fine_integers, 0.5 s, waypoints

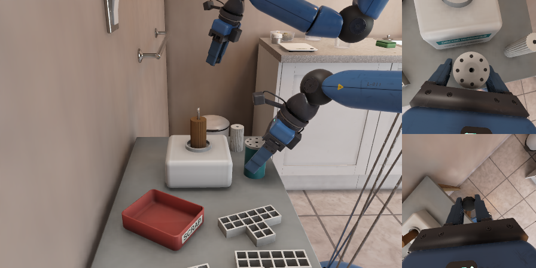R 581 -198 215, 34 -10 -93, -28 -96 0, 28. L 408 90 43, 53 -3 -85, -6 -100 -1, 76. Base. Camera 353 809 428, 23 -88 -41, -97 -26 1
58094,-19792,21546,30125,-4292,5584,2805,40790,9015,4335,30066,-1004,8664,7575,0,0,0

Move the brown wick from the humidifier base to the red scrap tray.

58080,-19788,21556,30127,-4292,5585,0,40937,9054,14909,30067,-1009,8657,7575,8,1,1
